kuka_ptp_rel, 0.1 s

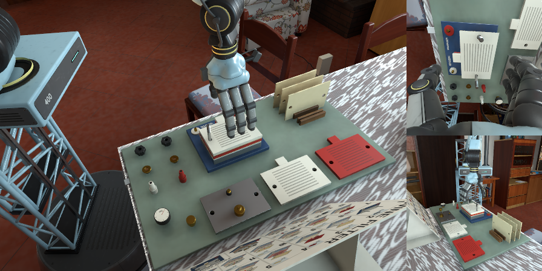R joints -14 33 -18 118 18 31 50, 632 -5 173, 0 -1 -100, 41 -91 1, 147, tips 0 -86 176, 30 84 178, 0 84 178, -30 84 178. Torso joints 548. Base. Camera 630 -607 709, -9 68 -73, 100 3 -9

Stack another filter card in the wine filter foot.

PTP_REL {A1 0.31, A2 0.20, A3 0.78, A4 -0.60, A5 -0.81, A6 0.17, A7 -1.86}
GRIP(144.4)
SET_thumb({thumb_x 0.0, thumb_y 3.9, thumb_z -0.5})
SET_index({index_x 0.0, index_y -4.3, index_z 0.2})
SET_middle({middle_x 0.0, middle_y -1.9, middle_z -0.1})
SET_ring({ring_x 0.0, ring_y -3.3, ring_z 0.2})
